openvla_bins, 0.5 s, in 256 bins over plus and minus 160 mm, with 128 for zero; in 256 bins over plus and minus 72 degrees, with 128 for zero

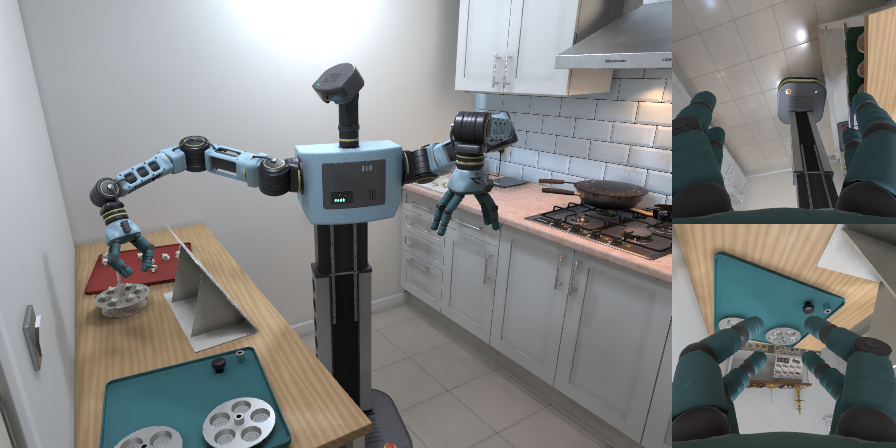R -531 119 1213, 40 92 -5, 68 -26 68, 34, tips 19 -25 131, 19 25 131, -19 25 131, -19 -25 131. L 297 2 1043, 3 94 33, -98 9 -18, 112, tips 19 66 131, 19 -66 131, -19 -66 131, -19 66 131. Base. Camera 760, -3 -94 -33

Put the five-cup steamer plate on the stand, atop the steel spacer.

127 127 130 128 128 128 78 128 128 128 128 128 128 128 128 128 128 128 128 127 126 129 128 128 128 255 128 128 128 128 128 128 128 128 128 128 128 128 154 136 128
